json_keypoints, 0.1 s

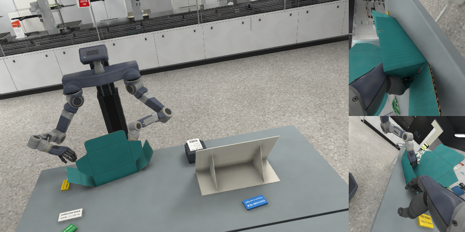R 427 -297 871, 8 27 -96, 27 92 28, 58, tips 15 11 125, 21 84 126, 4 85 125, -13 86 122, -28 87 109. L 565 88 821, 69 25 -68, -26 96 9, 0, tips 9 -41 123, 20 -53 124, 1 -53 126, -12 -53 122, -28 -52 109. Base. Camera 2021 159 1932, -86 13 -50, 23 96 -14
{"right": {"points": [416.9, -329.5, 986.4, 416.6, -333.4, 860.3, 437.5, -261.2, 882.3], "thumb": [15.3, 10.9, 124.8], "index": [21.1, 83.8, 125.8], "middle": [3.8, 84.7, 125.2], "ring": [-12.5, 85.5, 121.8], "little": [-27.6, 87.4, 109.4]}, "left": {"points": [482.7, 57.7, 903.1, 562.4, 97.6, 822.1, 567.7, 78.3, 820.3], "thumb": [8.6, -41.0, 123.0], "index": [20.0, -52.5, 124.4], "middle": [1.0, -53.2, 125.8], "ring": [-12.3, -53.4, 121.7], "little": [-27.5, -51.7, 109.1]}, "base": [0.0, 0.0, 0.000]}

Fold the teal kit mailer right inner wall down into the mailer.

{"right": {"points": [422.6, -380.8, 982.6, 423.7, -378.6, 855.9, 446.9, -305.6, 883.6], "thumb": [15.3, 8.4, 124.8], "index": [21.2, 84.6, 125.8], "middle": [3.8, 85.2, 125.3], "ring": [-12.8, 85.6, 121.7], "little": [-27.7, 88.0, 109.1]}, "left": {"points": [483.9, 59.0, 889.8, 563.5, 100.6, 809.6, 568.9, 81.4, 807.5], "thumb": [20.3, -79.9, 100.0], "index": [19.5, -32.5, 114.6], "middle": [4.6, -39.9, 118.9], "ring": [-11.8, -49.6, 120.1], "little": [-27.2, -50.9, 108.6]}}
